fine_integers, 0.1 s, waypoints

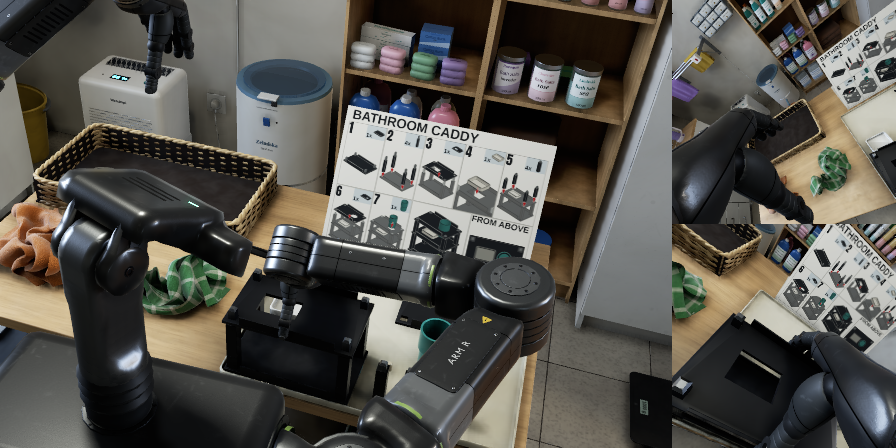R 478 -51 141, 1 4 -100, 100 -7 1, 96, tips 15 -23 117, 21 117 118, 4 116 120, -12 117 116, -28 106 101. L 490 154 524, 0 0 -100, -100 0 0, 96, tips 15 12 123, 21 -106 124, 4 -106 125, -13 -107 122, -28 -104 102. Base. Camera -421 -273 996, 79 15 -59, 23 -97 6
47765,-5105,14070,-22855,-21235,-504,9600,1507,-2350,11717,2136,11677,11829,442,11636,11968,-1222,11661,11641,-2843,10631,10101,48950,15352,52408,-22227,22195,-47,9600,1506,1198,12309,2108,-10566,12424,399,-10620,12530,-1253,-10689,12154,-2813,-10438,10222,0,0,0

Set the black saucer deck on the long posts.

47769,-5123,13367,-22896,-21256,-398,9600,1453,1053,12515,2033,9171,12588,501,10439,12239,-1260,11116,11866,-2844,10646,10108,48928,15391,52422,-22231,22212,26,9600,1506,1198,12309,2108,-10566,12423,399,-10620,12530,-1254,-10689,12154,-2813,-10438,10222,-47,66,1
